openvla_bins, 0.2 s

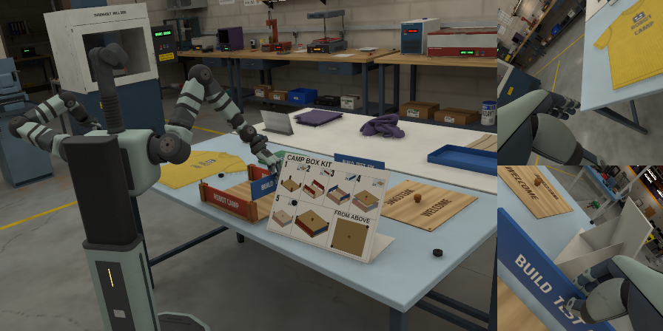R 108 42 1785, 20 91 36, 68 13 -72, 1, tips 13 30 104, 20 45 105, 5 44 105, -8 37 46. L -719 -118 2152, 10 94 33, -23 35 -91, 81, tips 13 10 103, 18 -89 104, 3 -89 105, -11 -90 102. Base. Camera 1613, -10 -93 -34

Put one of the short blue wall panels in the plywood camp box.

128 131 129 127 128 127 0 128 128 128 128 128 128 128 128 128 128 128 128 128 128 128 128 128 128 255 128 128 128 128 128 128 128 128 128 128 128 128 128 128 128
